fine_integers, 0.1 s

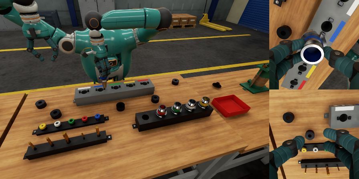R 333 -288 273, 0 0 -100, 0 100 0, 29, tips 0 -24 145, 12 22 146, -12 22 146. L 376 -55 191, 2 2 -100, -91 -41 -2, 25, tips 0 21 145, 12 -22 146, -12 -22 146. Base. Camera 969 -61 549, -74 22 -63, 26 96 3
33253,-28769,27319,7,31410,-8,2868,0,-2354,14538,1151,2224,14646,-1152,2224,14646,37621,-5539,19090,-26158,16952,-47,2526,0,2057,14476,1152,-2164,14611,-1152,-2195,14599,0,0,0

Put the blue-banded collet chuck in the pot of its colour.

33228,-28775,27314,11,31410,-5,2928,0,-2353,14536,1152,2284,14637,-1152,2284,14637,35570,-6950,18625,-24992,18636,-73,1040,0,-579,13175,1151,119,13712,-1151,63,13741,-12,13,0
